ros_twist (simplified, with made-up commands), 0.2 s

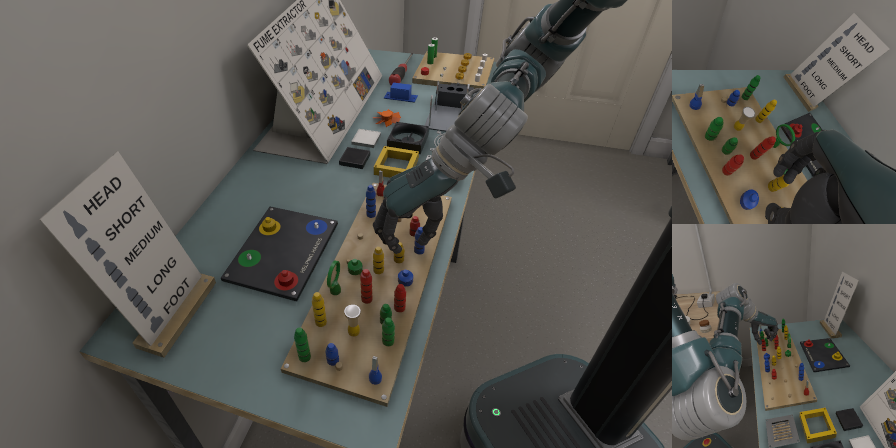R 372 -175 929, 0 0 -100, 97 -24 0, 28, tips 15 25 124, 24 68 125, 7 69 126, -10 40 66, -22 39 59. Base. Camera 639 293 1487, -22 -69 -69, -93 36 -7

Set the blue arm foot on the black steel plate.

twist: {linear: {x: 0.006, y: 0.006, z: -0.072}, angular: {x: 0.00, y: 0.00, z: 0.00}}
gripper: {position: 0.028}
thumb: {thumb_x: 0.000, thumb_y: 0.000, thumb_z: 0.000}
index: {index_x: 0.000, index_y: 0.000, index_z: 0.000}
middle: {middle_x: 0.000, middle_y: 0.000, middle_z: 0.000}
ring: {ring_x: 0.000, ring_y: 0.000, ring_z: 0.000}
little: {little_x: 0.000, little_y: 0.000, little_z: 0.000}
cmd_vel: {linear: {x: 0.000, y: 0.000}, angular: {z: 0.00}}
